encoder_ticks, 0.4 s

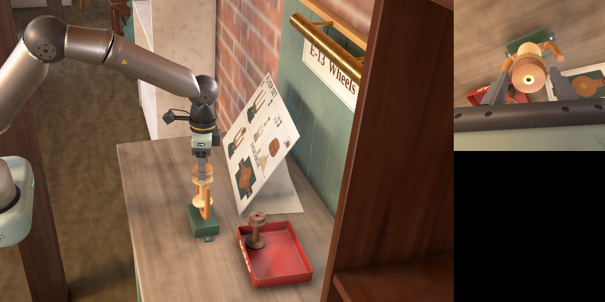R joints 23 34 17 87 -11 61 14, 598 -112 193, 0 0 -100, 30 95 0, 62. Torso joints 572. Camera 349 -1200 957, 23 81 -54, 97 -26 3
2312,2432,2246,3037,1920,2741,2209,62,572

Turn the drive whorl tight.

2403,2456,2381,3036,1835,2758,1686,62,572
